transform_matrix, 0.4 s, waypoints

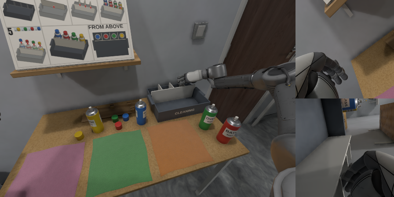R 782 -446 111, 73 16 -66, -9 99 15, 21, tips 15 32 134, 24 69 135, 6 69 135, -11 68 131. L 488 397 249, -3 14 -99, -99 -15 1, 69, tips 12 -8 134, 25 -93 135, 6 -93 135, -11 -94 131. Base. Head -15 38. Camera 138 -23 545, 76 -20 -62, -26 -97 0
right matrix: -0.676 -0.087 0.732 0.782 0.050 0.985 0.163 -0.446 -0.735 0.147 -0.662 0.111; gripper: 0.021; thumb: 0.015 0.032 0.134; index: 0.024 0.069 0.135; middle: 0.006 0.069 0.135; ring: -0.011 0.068 0.131
left matrix: 0.146 -0.989 -0.027 0.488 -0.979 -0.148 0.138 0.397 -0.140 0.007 -0.990 0.249; gripper: 0.069; thumb: 0.012 -0.008 0.134; index: 0.025 -0.093 0.135; middle: 0.006 -0.093 0.135; ring: -0.011 -0.094 0.131
base: 0.000 0.000 0.000
head: -0.262 0.663

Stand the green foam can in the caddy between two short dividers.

right matrix: -0.684 -0.076 0.725 0.779 0.052 0.987 0.153 -0.447 -0.727 0.142 -0.671 0.117; gripper: 0.023; thumb: 0.016 0.030 0.135; index: 0.025 0.072 0.136; middle: 0.006 0.072 0.135; ring: -0.011 0.073 0.131
left matrix: 0.146 -0.989 -0.027 0.489 -0.980 -0.148 0.136 0.397 -0.139 0.007 -0.990 0.249
